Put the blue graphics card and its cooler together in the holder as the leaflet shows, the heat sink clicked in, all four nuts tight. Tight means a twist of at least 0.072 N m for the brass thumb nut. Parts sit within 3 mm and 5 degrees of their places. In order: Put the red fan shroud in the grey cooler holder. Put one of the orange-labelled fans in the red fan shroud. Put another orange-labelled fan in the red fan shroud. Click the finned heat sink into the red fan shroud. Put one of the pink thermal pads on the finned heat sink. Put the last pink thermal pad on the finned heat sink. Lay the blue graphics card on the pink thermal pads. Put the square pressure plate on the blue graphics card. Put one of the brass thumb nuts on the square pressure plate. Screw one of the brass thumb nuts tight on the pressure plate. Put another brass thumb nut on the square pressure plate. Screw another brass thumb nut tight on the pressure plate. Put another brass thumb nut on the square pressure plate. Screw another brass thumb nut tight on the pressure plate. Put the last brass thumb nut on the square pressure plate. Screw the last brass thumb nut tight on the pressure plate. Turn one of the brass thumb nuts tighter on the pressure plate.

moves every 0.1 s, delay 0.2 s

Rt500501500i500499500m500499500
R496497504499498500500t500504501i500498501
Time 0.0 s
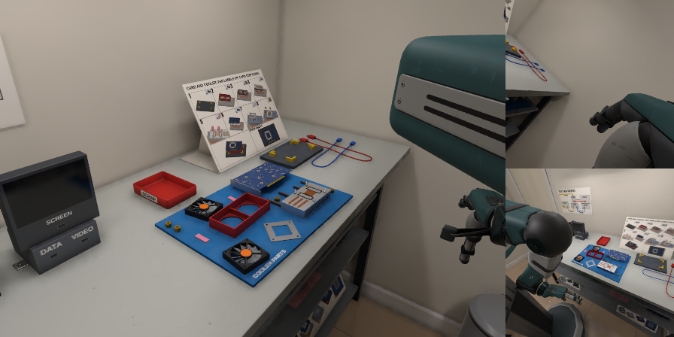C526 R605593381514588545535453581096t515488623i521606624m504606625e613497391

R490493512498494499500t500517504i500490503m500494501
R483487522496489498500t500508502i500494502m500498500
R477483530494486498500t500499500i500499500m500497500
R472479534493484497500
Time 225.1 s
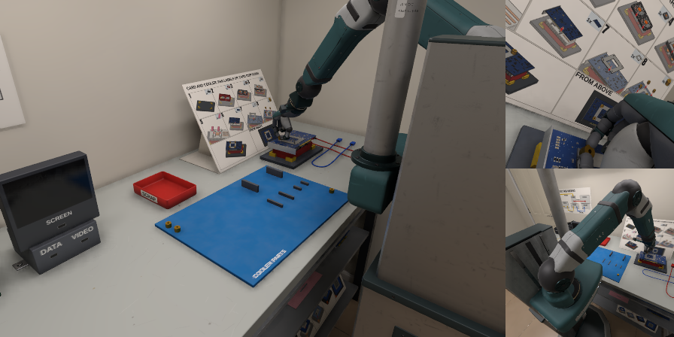C526 R528604527500600500453500588004t519534606i518559608m506545569e575490448

Rt491501500i509498500
Rt490502500i509497500
Rt494503500i505496500
Rt499505500i500494499
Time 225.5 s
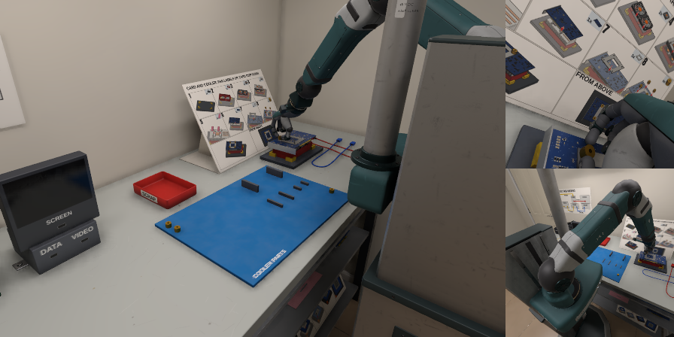C526 R528604527500600500453500588006t514532606i523561608m506545569e575491448

Rt503507499i496492498
Rt505507499i496493498
Rt505504499
Ri497496497
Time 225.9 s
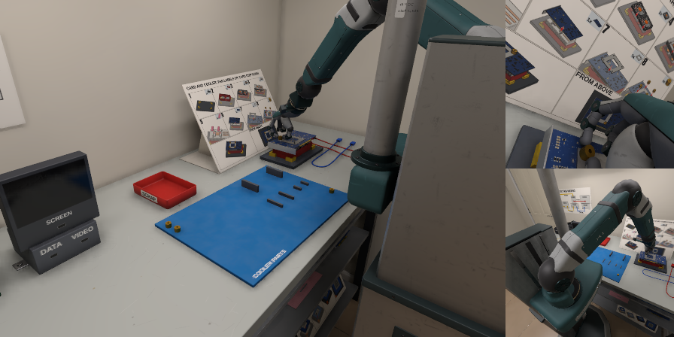C526 R528604527500600500453500588000t509537606i527555607m506545569e575491448

Rt506504498i496496497
Rt506504498
Rt507504497i496496497
Rt507504497i496495497
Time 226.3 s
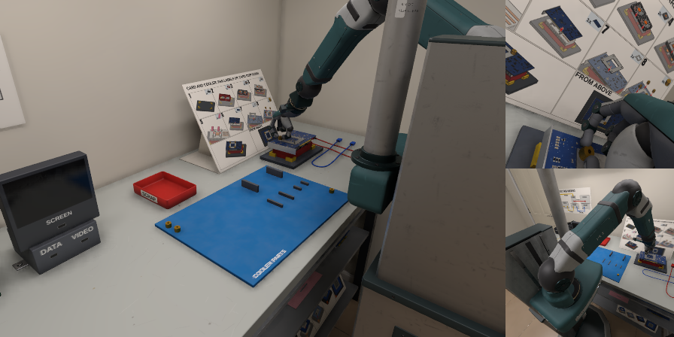C526 R528603527500600500453500588000t511536607i525556608m506545569e575490447

Ri496495497
Rt505505497
hold
Rt502499499i499501499
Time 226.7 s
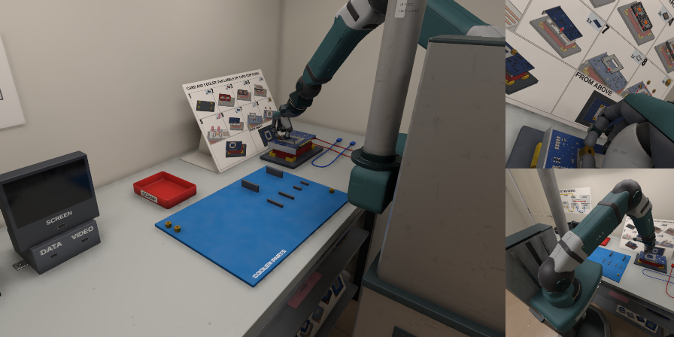C526 R528604527500600500453500588002t516534606i520558609m506545569e575490447

Rt502498499i499504499
Rt501498500i500504500
Rt497499500i504502500
Rt492500500i508500500
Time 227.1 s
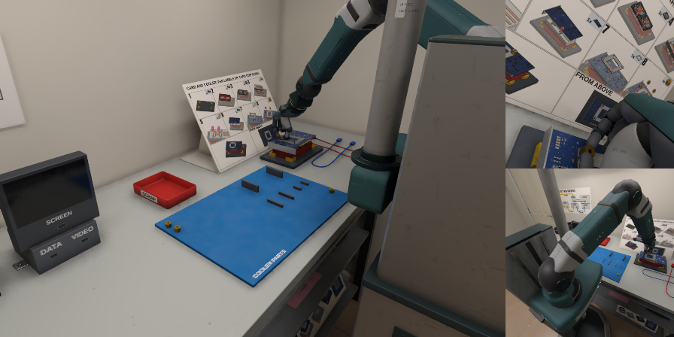C526 R528604527500600500453500588004t519533606i518559608m506545569e575491448

Rt489501500i509497500
Rt491502500i506496500
Rt497504500i502495499
Rt502506499i498493498
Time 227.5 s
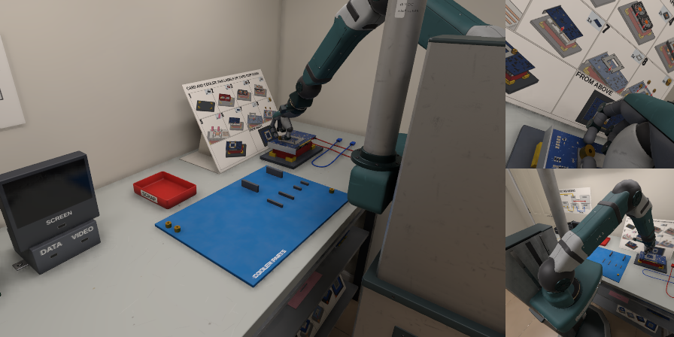C526 R528604527500600500453500588005t512533606i525561608m506545569e575491448

Rt505508499i496492498
Rt505505499
Rt505504499i496496498
hold
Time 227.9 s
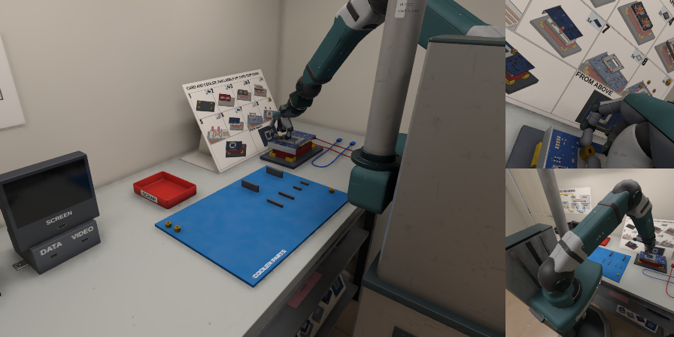C526 R528604527500600500453500588000t509537606i527555607m506545569e575490448

Rt506504498i496496497
Rt506504497i496496497
Rt507504497i496496497
Rt506505497i496495497
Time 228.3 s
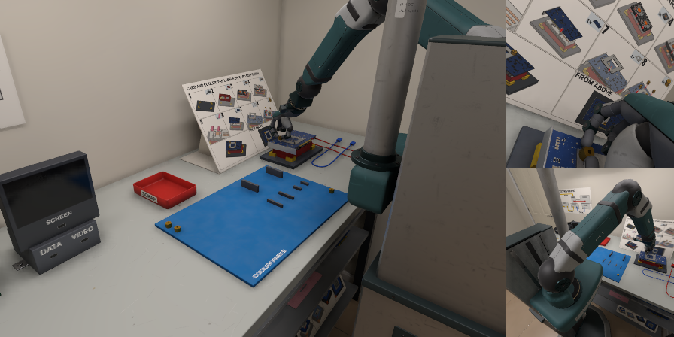C526 R528603527500600500453500588000t511536607i525556609m506545569e575490447

Rt506505497
hold
Rt502499500i499500499
Rt502498499i499503499
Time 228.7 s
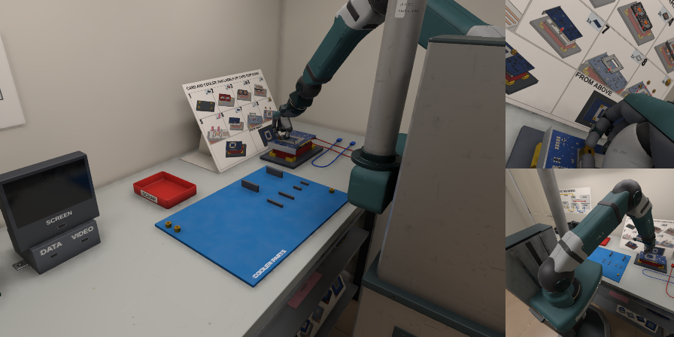C526 R528603527500600500453500588002t517535606i519558609m506545569e575490447

Rt501497499i499504499
Rt499498500i502503500
Rt494500500i506501500
Rt490502500i509498500
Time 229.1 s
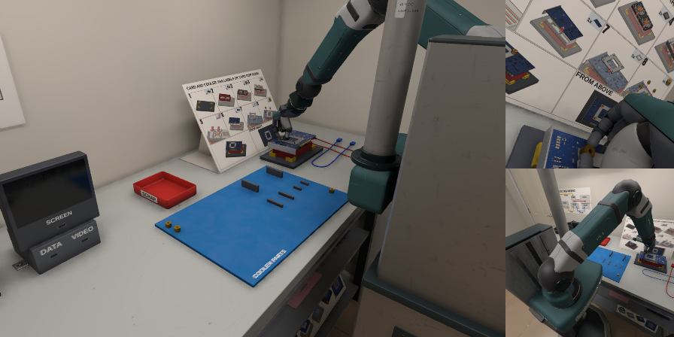C526 R528604527500600500453500588005t519533605i518560608m506545569e575491448

Rt490502500i509496500
Rt494503500i504495499
Rt500505500i499494499
Rt505507499i496493498
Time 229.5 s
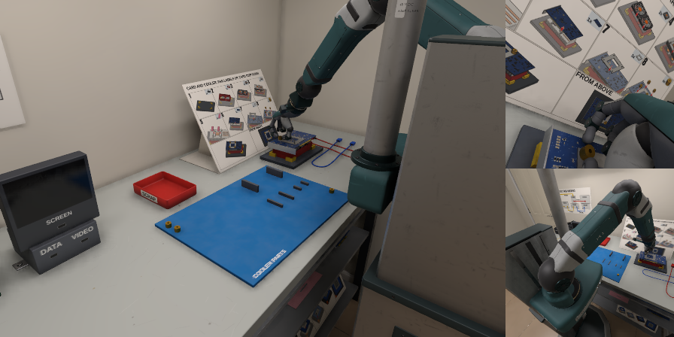C526 R528604527500600500453500588004t510533606i527560608m506545569e575491448

Rt506506499i496494498
hold
Rt505504498i496496498
Rt505504498
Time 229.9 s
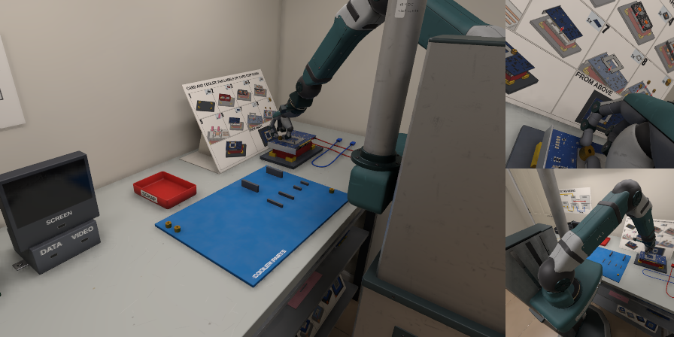C526 R528604527500600500453500588000t510537606i526555608m506545569e575490448

Rt506504497i496496497
Rt506504497i496496497
Rt507504497
Ri497495497
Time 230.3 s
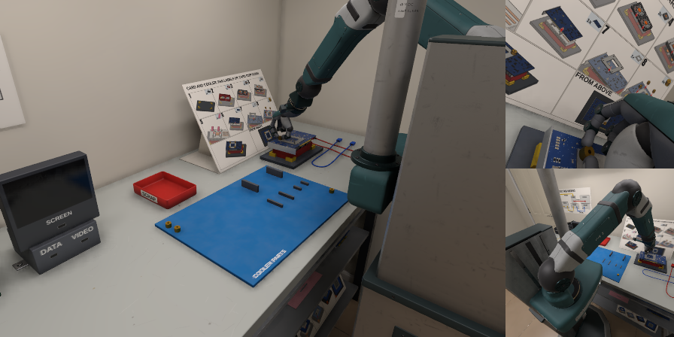C526 R528603527500600500453500588000t512535607i524556609m506545569e575490447

Rt505505497
Rt502499500i498499499
Rt502499500i499502500
Rt502497500i499504500
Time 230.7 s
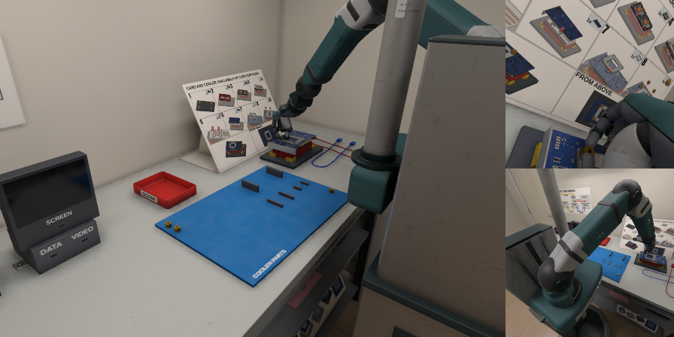C526 R528604527500600500453500588002t517535606i519558609m506545569e575490447

Rt500498499i501504499
Rt496499499i505502499
Rt491501500i508499500
Rt489502500i509496500
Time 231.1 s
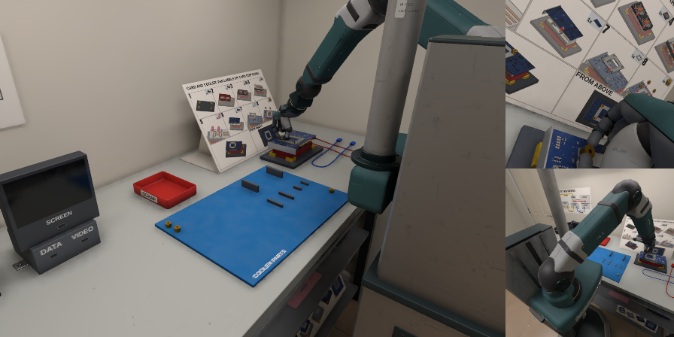C526 R528604527500600500453500588006t519532606i518561608m506545569e575491448

Rt493503500i506495500
Rt498504500i501494499
Rt503506499i497493498
Rt505507499i495493498
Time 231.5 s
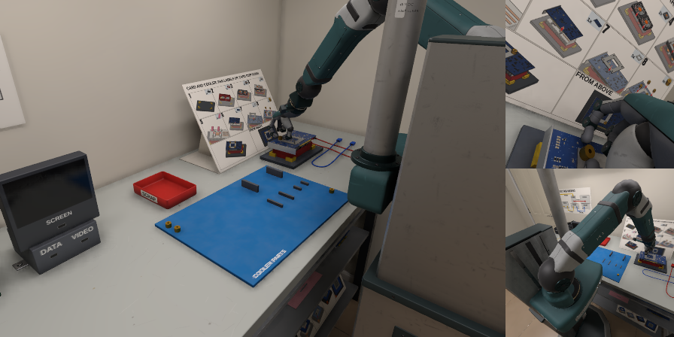C526 R528604527500600500453500588003t508534605i528559608m506545569e575491448

Rt505505499
Rt505504499
Rt506504498i497496497
Ri496496497
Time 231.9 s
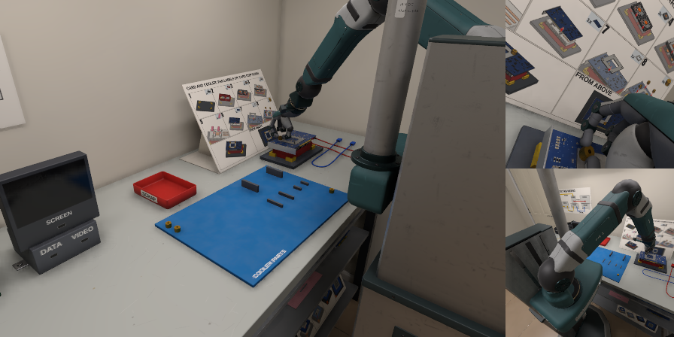C526 R528603527500600500453500588000t510537606i526555608m506545569e575490447

Rt507504497i496496497
Ri496495497
Rt506505497i497495497
Rt505505497
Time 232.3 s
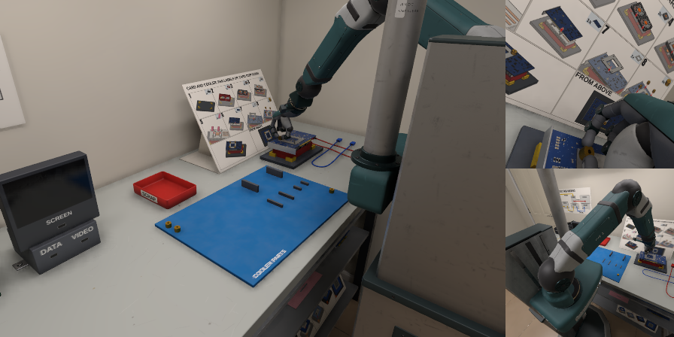C526 R528603527500600500453500588001t513535607i523557609m506545569e575490447

Rt505505497i499494497
Rt502499500i498501499
Rt502498499i498504499
Rt501497500
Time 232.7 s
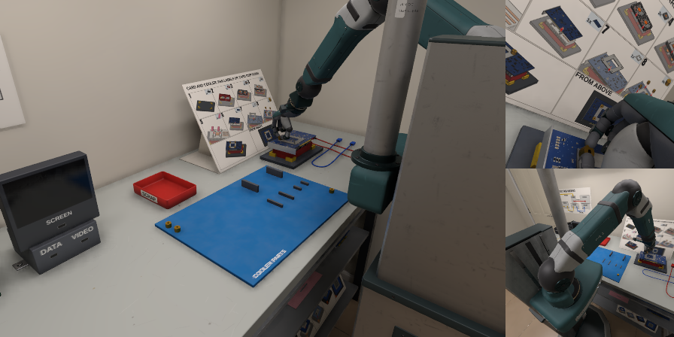C526 R528603527500600500453500588002t517534606i519558609m506545569e575490447

Rt498498500i503503500
Rt493500500i507500500
Rt490502500i510497500
Rt491502500i508496500
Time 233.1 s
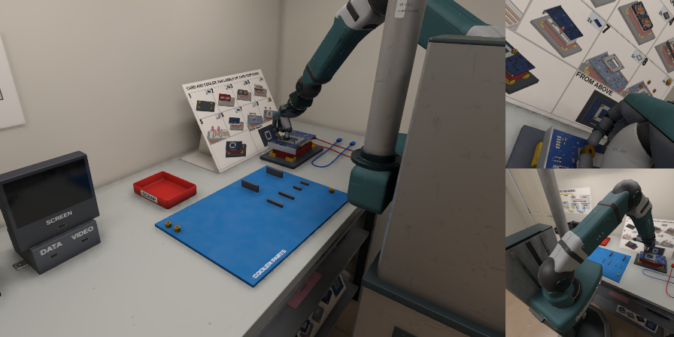C526 R528604527500600500453500588007t519532606i518562608m506545569e575491448

Rt496503500i503495500
Rt501506499i498494498
Rt504508499i495492498
Rt505506499i496494498
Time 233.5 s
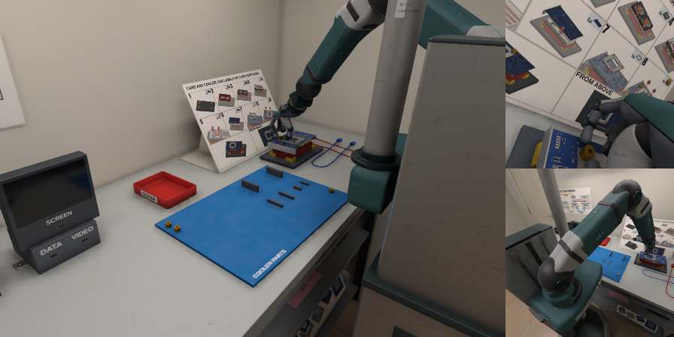C526 R528604527500600500453500588003t508534606i528558608m506545569e575491448

Rt505504499
Ri497496497
Rt506504498i496496497
Rt506504497
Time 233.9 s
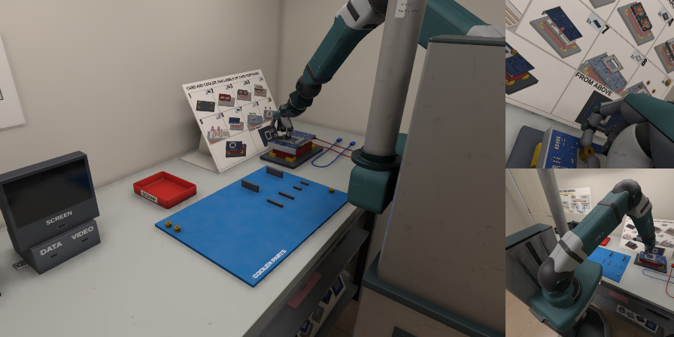C526 R528603527500600500453500588000t510537607i526555608m506545569e575490447

Rt507504497i496496497
Ri496495497
Rt506505497
hold
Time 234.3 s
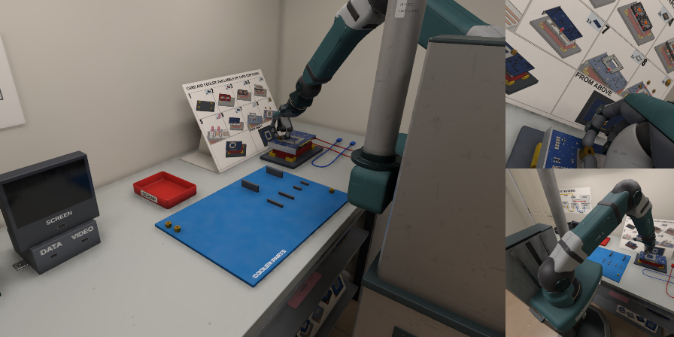C526 R528603527500600500453500588001t514535606i523557609m506545569e575490447

Rt503499500i499500499
Ri499503499
Rt502497499i499504499
Rt499498500i501503500
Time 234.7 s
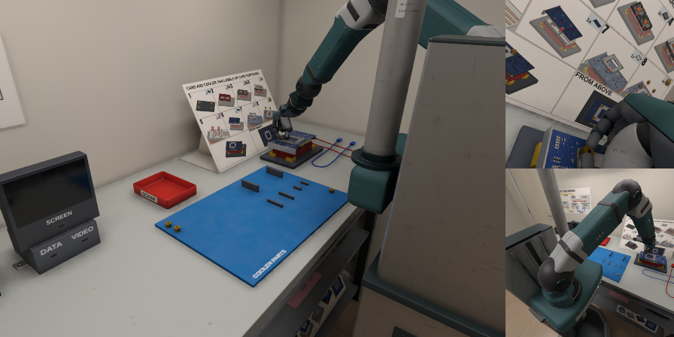C526 R528604527500600500453500588002t518534606i519558609m506545569e575490447

Rt494499500i505501500
Rt490501500i509498500
Rt490502500i509496500
Rt494503500i505496500
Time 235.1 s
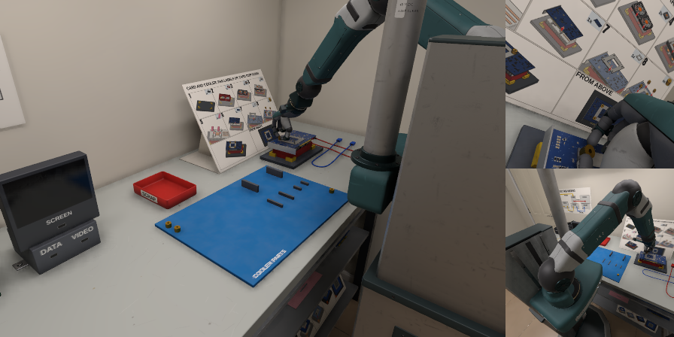C526 R528604527500600500453500588007t517532606i520562608m506545569e575491448

Rt499505500i500494499
Rt503507499i496493498
Rt505507498i495493498
Rt505504499
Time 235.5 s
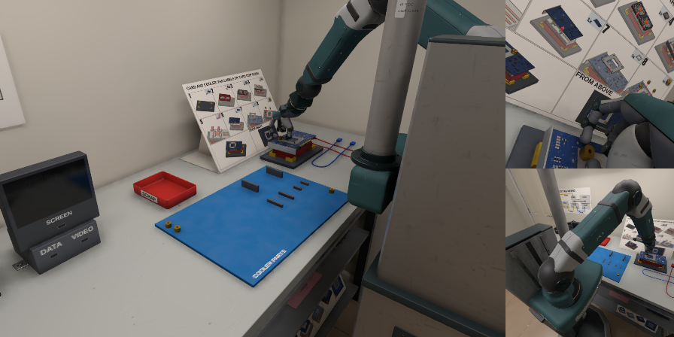C526 R528604527500600500453500588001t508535606i528557608m506545569e575491448

Rt506504498
Rt506504498i497496497
Rt506504497i497496497
Rt506504497i496496497
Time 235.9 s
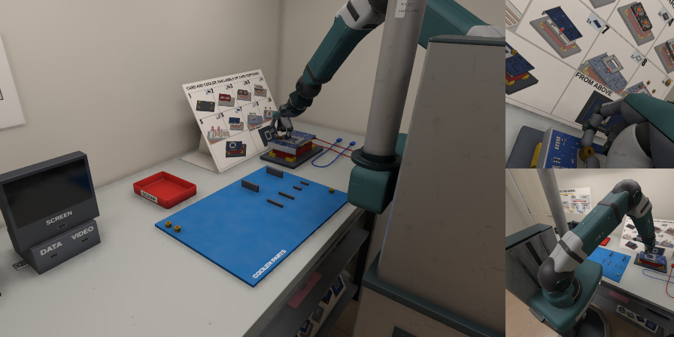C526 R528603527500600500453500588000t510536607i525556609m506545569e575490447

Rt506504497i496495497
Rt506505497
Rt505505497
hold
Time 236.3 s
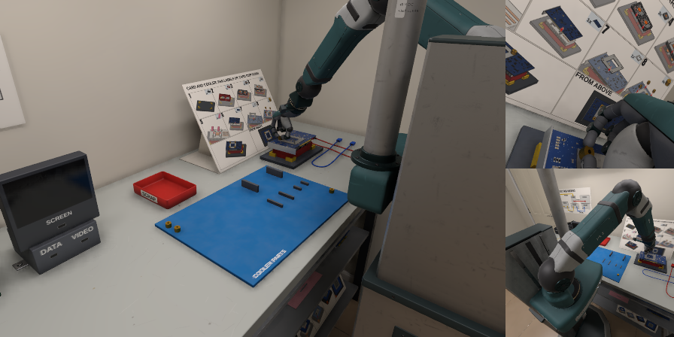C526 R528604527500600500453500588001t515535606i521557609m506545569e575490447

Rt502499499i499501499
Rt502498499i498504499
Rt501497500i499504500
Rt497498500i503503500
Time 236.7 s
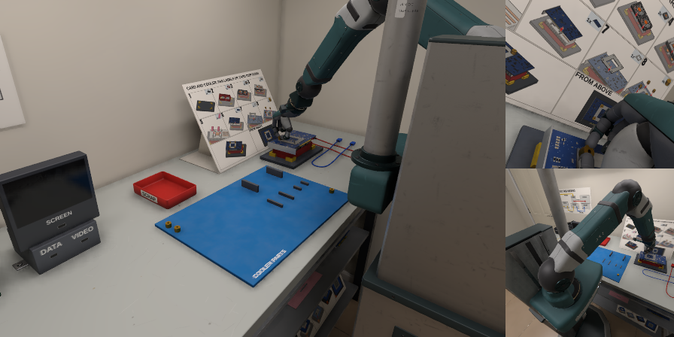C526 R528604527500600500453500588002t518534606i519558609m506545569e575490448

Rt492500501i508500500
Rt490502501i510497500
Rt492503500i507496499
Rt497504499i502495499
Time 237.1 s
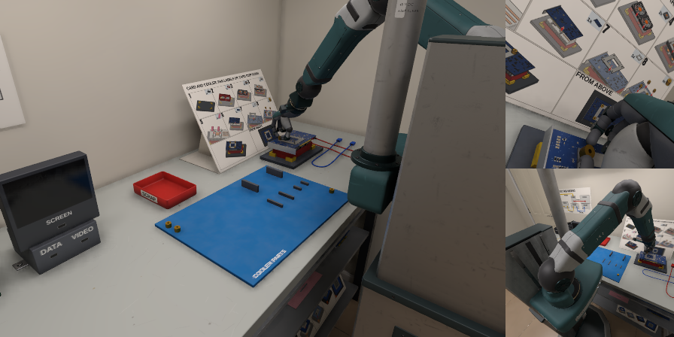C526 R528604527500600500453500588007t516532606i521562608m506545569e575491448

Rt502506499i497493499
Rt505507498i496492498
Rt505505499i496494498
hold
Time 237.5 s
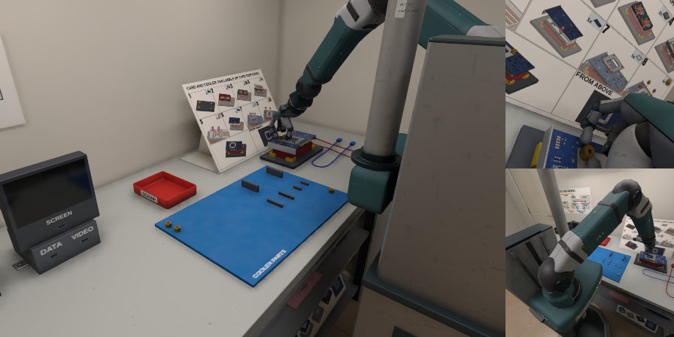C526 R528604527500600500453500588000t509536605i527556607m506545569e575491448

Rt505504498
Rt506504498i496496497
Rt507504498i496496497
Ri496496497
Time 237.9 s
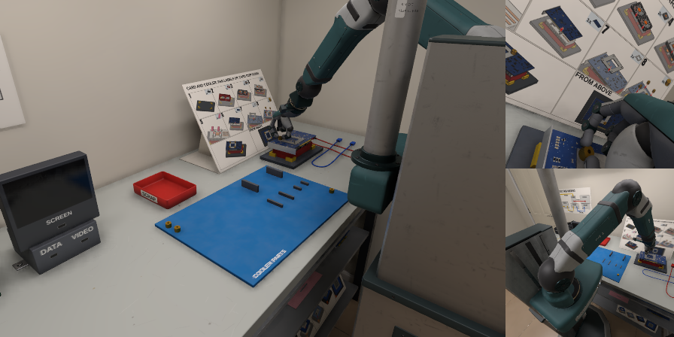C526 R528603527500600500453500588000t510536606i526555608m506545569e575490447

Rt506505497i496495497
Rt506505497
hold
Rt503499499i499500499
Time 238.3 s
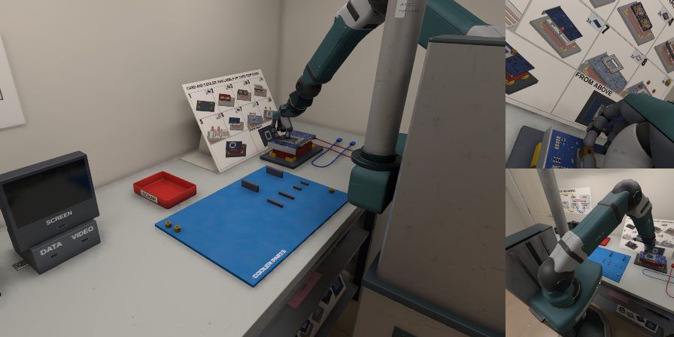C526 R528603527500600500453500588001t515535606i521558609m506545569e575490447

Rt502498499i499503499
Rt501497499i499504499
Rt498498500i502503500
Rt493500500i506501500
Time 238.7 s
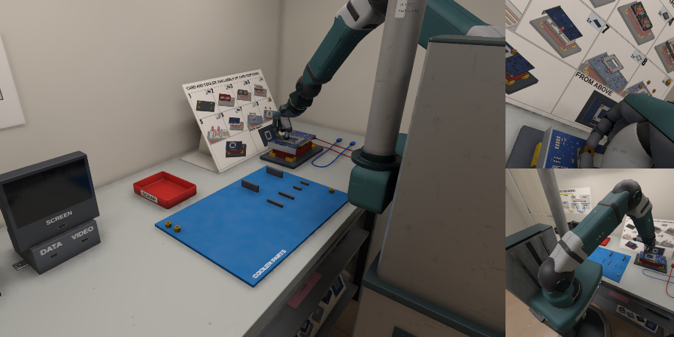C526 R528604527500600500453500588004t519533606i518559608m506545569e575490448

Rt490502501i509498500
Rt490502501i508497500
Rt495503500i504495500
Rt500505499i499494499
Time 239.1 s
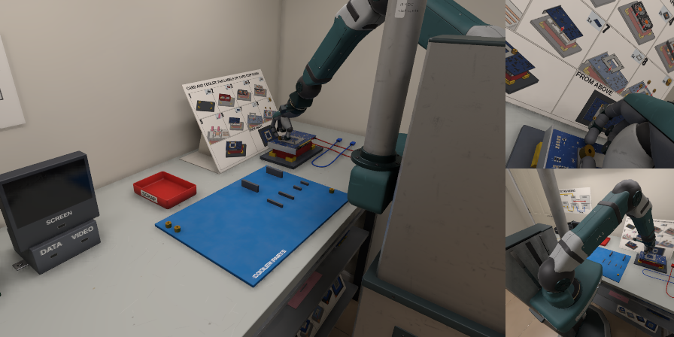C526 R528604527500600500453500588006t513532606i524561608m506545569e575491448

Rt504507498i496492498
Rt506506499
hold
Ri497496497
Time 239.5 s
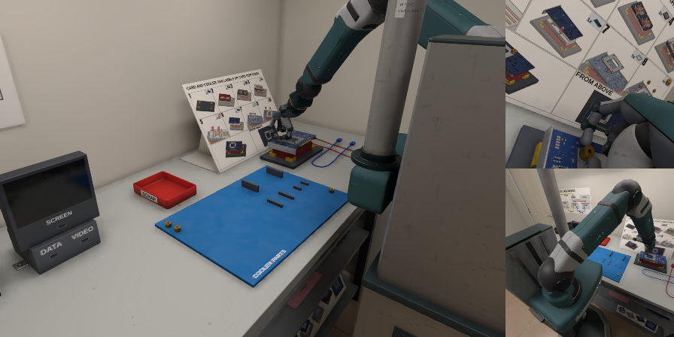C526 R528604527500600500453500588000t509537605i526555608m506545569e575491448

Rt506504498i496496497
Rt506503498
Rt507504497i496496497
Rt507504497i496495497
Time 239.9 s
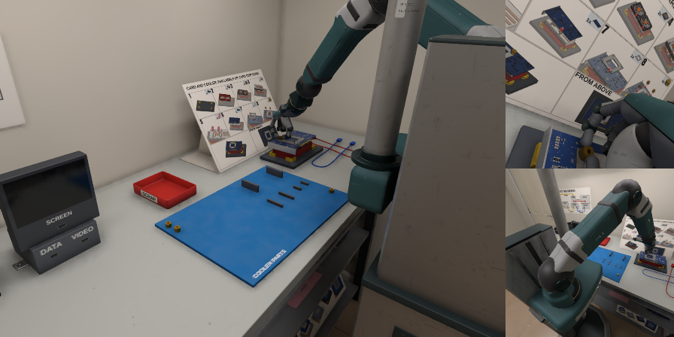C526 R528603527500600500453500588000t511536606i525556609m506545569e575490447

Ri496495497
Rt505505498
Rt503499500i499500499
Ri499502499
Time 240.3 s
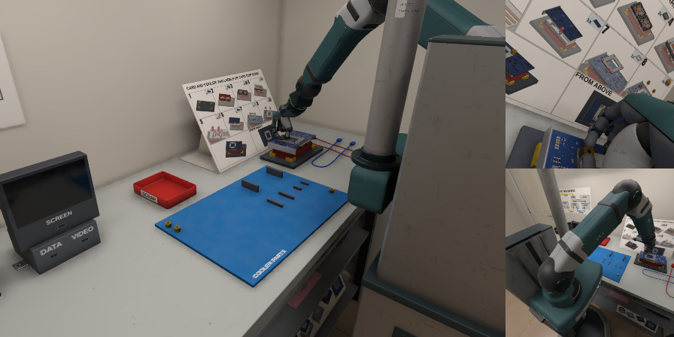C526 R528603527500600500453500588002t516535606i520558609m506545569e575490447

Rt502498499i499504499
Rt500498499i501503499
Rt495499500i504502500
Rt491500500i508499500
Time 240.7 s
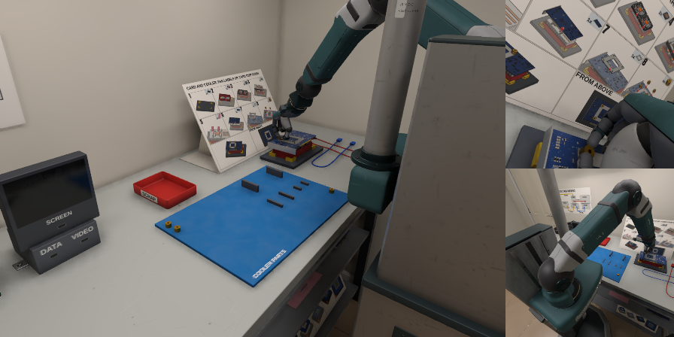C526 R528604527500600500453500588004t519533606i518560608m506545569e575490448

Rt489502500i509497500
Ri506496500
Rt498504500i501494499
Rt503506499i497493498
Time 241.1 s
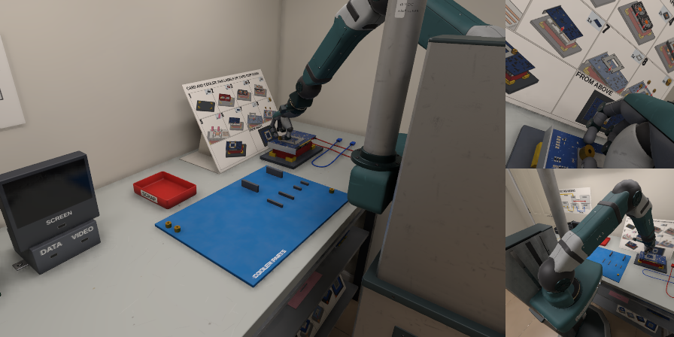C526 R528604527500600500453500588005t511533605i526561608m506545569e575491448

Rt505508499i495492498
Rt505505499
Rt505504499i497496498
Rt506504498i497496497
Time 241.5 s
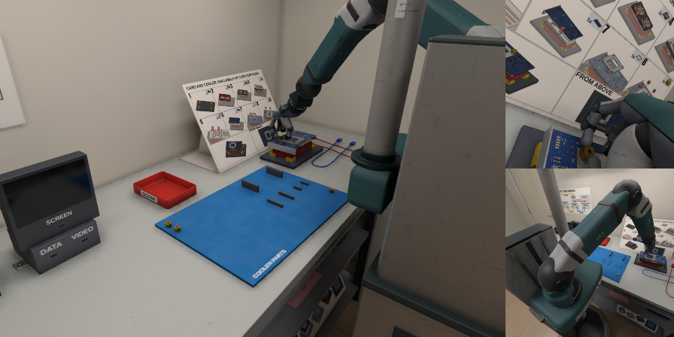C526 R528604527500600500453500588000t509537606i526555607m506545569e575490448

Rt506504497i497496497
Rt506504497i496496497
Rt506504497
Rt506505497i496495497
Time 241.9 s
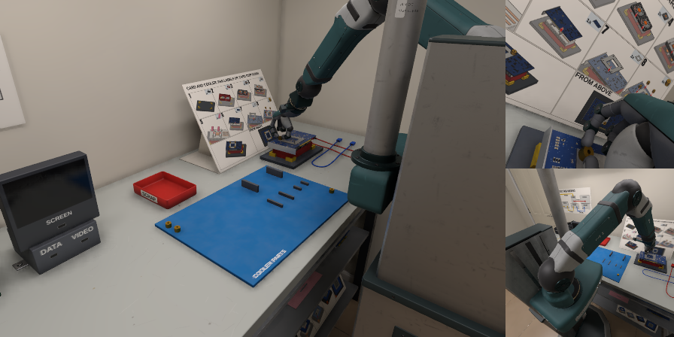C526 R528603527500600500453500588000t512536607i524556608m506545569e575490447

Rt506505498
hold
Rt502504498i500495497
Rt502501499i500500499
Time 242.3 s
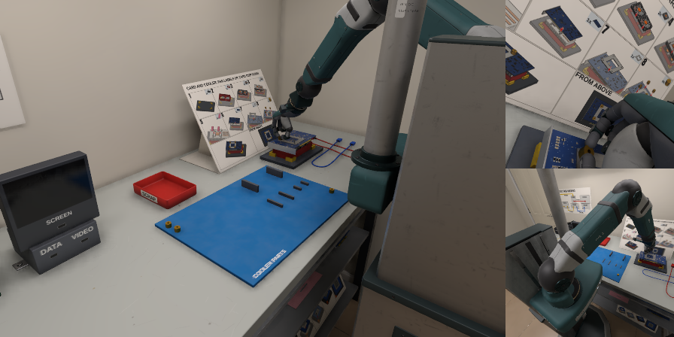C526 R528603527500600500453500588002t517535606i519558609m506545569e575490447

Rt502498499i500504499
Rt502497500
Ri500503500
Rt499499500
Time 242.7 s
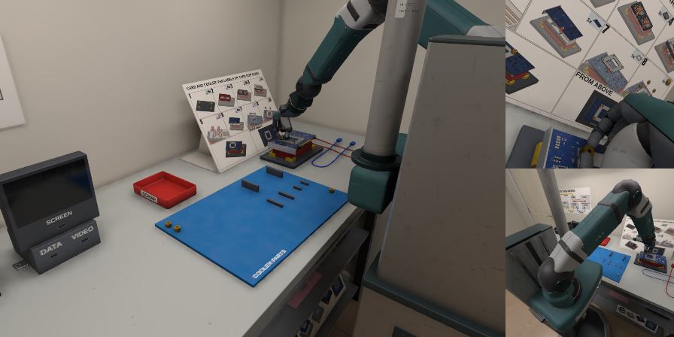C526 R528604527500600500453500588004t519533605i518560608m506545569e575490447

hold
Rt501500500
Rt500499501i500501500m500500502
Rt499499501m500499505
hold
Rt498505500i500495500
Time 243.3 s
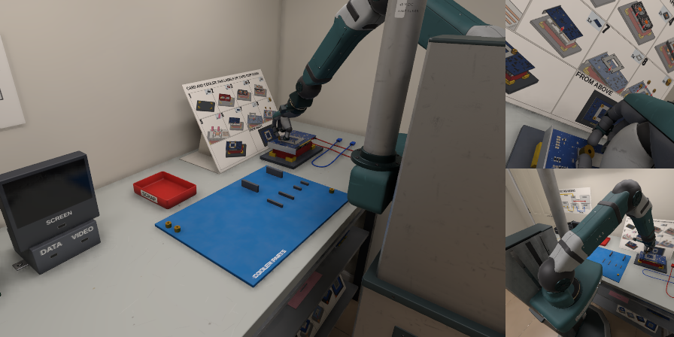C526 R528604527500600500453500588008t519531606i518563608m506545570e575491448

Rt499505500
Ri500495500
Rt500498500
Rt500500499i500498499
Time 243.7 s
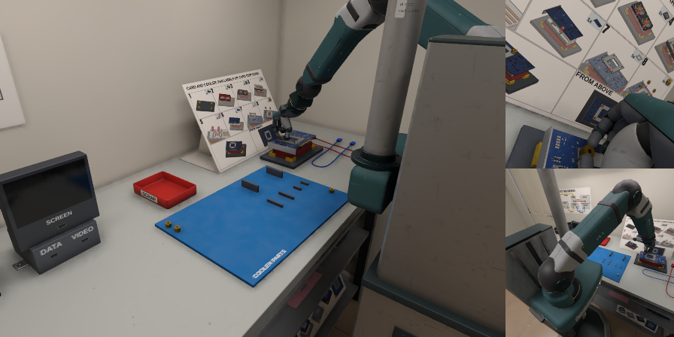C526 R528604527500600500453500588003t517534607i518559608m506544574e575490448

Rt501502498i501496498m500500497
Rt501504498
Rt501505498i501495498m500500497
Rt500504499m500500497
Rm500500497
Rm500500497
